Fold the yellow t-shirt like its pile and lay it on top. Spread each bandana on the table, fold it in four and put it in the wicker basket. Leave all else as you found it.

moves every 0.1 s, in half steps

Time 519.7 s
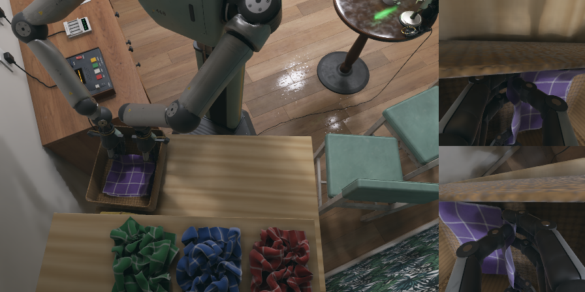C568 R387807365497596472511528595001t500492642i523497645m500511647r477501645e353682426 L423805361497596473489473404000t500509644i523505644m500492647r477500645e476690350

R504510516 L506510515
R504508512 L505508513
R503506510 L504506512e504516507
R503504510 L503504510e507518505
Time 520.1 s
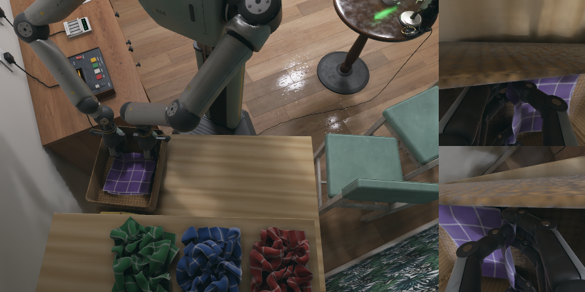C568 R388809368497596472511528595001t500492642i523497645m500511647r477501645e353683427 L423807364497596473489473405000t500509644i523505644m500492648r477500645e476693352

R503504510 L504504507e507516505
hold
hold
hold
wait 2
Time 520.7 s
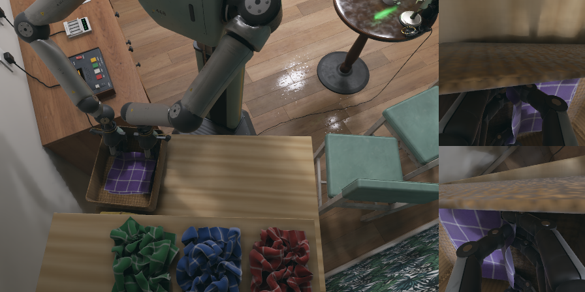C568 R388810369497596472511528595001t500492642i523497645m500511647r477501645e353684428 L423808365497596473489473404000t500509644i523505644m500492648r477500645e477695352

R502496499 L500498500
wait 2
L503498501
hold
Rt500505498 Lr500502499
R503498501503500501500t500499500i500507501m500499499r500505500 Lt500499499i500492502m500502498r500495501
